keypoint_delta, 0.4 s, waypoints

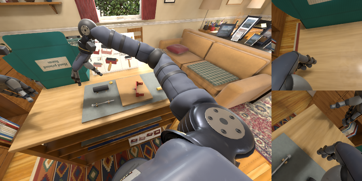R -244 299 383, 15 98 8, -88 17 -44, 96, tips 15 -12 123, 21 106 124, 4 106 125, -13 107 122, -28 104 102. L -484 318 277, 40 91 -10, 66 -36 -66, 96, tips 15 12 123, 21 -106 124, 4 -106 125, -13 -107 122, -28 -104 102. Head -39 46. Camera 472, 0 71 70, 100 0 0

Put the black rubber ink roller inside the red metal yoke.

R604500548510500472494499514i500500500m500500500r500500500l500500500 L592499603477501467510501494
